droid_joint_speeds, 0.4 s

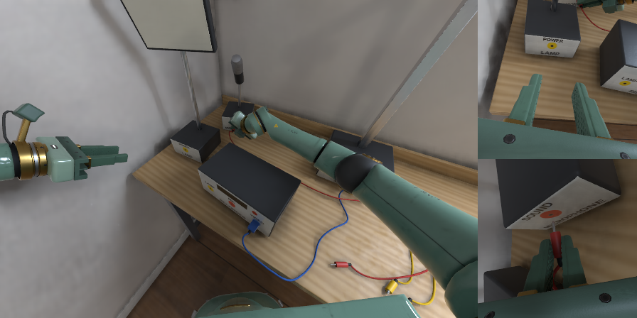R joints 69 15 -65 66 -155 51 68, 719 -40 50, 70 35 -62, -21 -73 -65, 11. L joints 80 90 -75 130 -98 37 -14, 466 274 184, 60 -56 -57, -68 -74 1, 36. Torso joints 305. Base. Head -5 48. Camera 158 -7 479, 67 -6 -74, -9 -100 0

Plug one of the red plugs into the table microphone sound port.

[0.04, -0.06, 0.02, -0.18, 0.10, -0.07, -0.09, 1.00, 0.00, 0.00, 0.00, -0.01, 0.00, 0.00, 0.00, 0.67, 0.000, 0.000, 0.000, 0.000, 0.00, 0.00]
